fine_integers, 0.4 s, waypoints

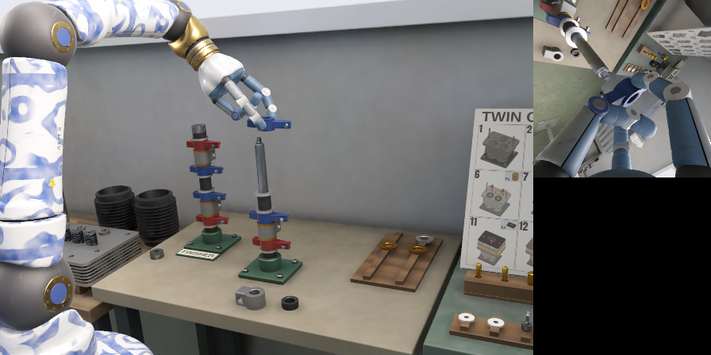R 509 -9 1081, 21 -61 -77, 26 -72 64, 35, tips 0 29 102, 21 9 148, -22 10 148. Base. Camera -173 -727 1268, 66 69 -28, 70 -71 -9
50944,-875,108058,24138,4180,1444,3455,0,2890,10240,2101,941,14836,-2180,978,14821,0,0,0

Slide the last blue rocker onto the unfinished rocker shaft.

50884,1208,107357,23663,662,164,1968,0,2883,10244,1356,846,14627,-1482,904,14617,6,10,0
